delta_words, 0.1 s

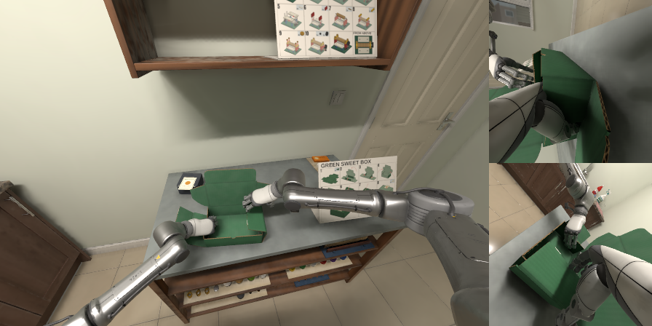R 66 592 473, 0 94 34, -100 2 -7, 89, tips 10 -2 134, 25 103 135, 7 104 135, -12 104 131. L -169 693 459, -4 68 74, -100 -1 -4, 0, tips 17 -41 134, 25 -55 135, 7 -55 134, -12 -54 131. Base. Camera 716, 0 59 81, 100 0 0

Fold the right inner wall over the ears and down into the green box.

R away 1 tipaway 0 open 1t500501500i500503499m500500500r500499500 L left 1 down 8 tipaway 1t501484494i498507497m499503498r501502499 B500500500
